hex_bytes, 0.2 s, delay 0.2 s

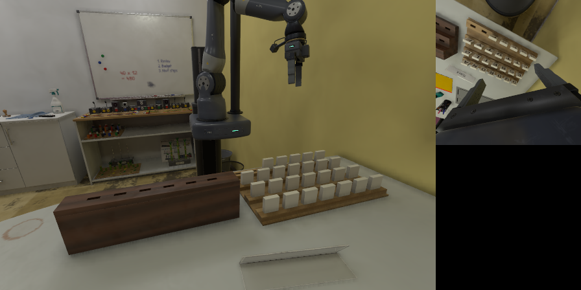R 277 19 734, 4 99 -16, 53 12 84, 110. Base. Camera 359, -1 32 95, 100 3 0

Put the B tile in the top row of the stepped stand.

7877AF92B7CD80B74A5D1800800800
